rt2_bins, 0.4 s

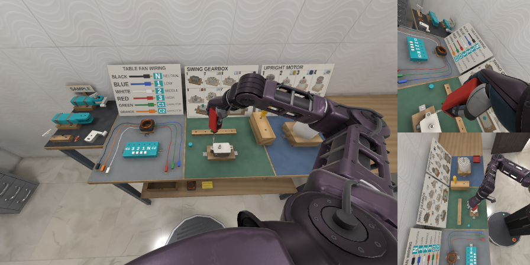R 448 -187 1076, 0 1 -100, 95 32 0, 36, tips 11 13 104, 16 61 105, 3 62 105, -10 63 102, -23 57 92. Base. Head -17 52. Camera 123 -25 1450, 59 -18 -79, -29 -96 0

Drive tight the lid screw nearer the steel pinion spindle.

0 128 128 128 128 128 128 189 128 128 128 128 128 128 128 128 128 128 128 128 128 128 128 128 128 128 128 128
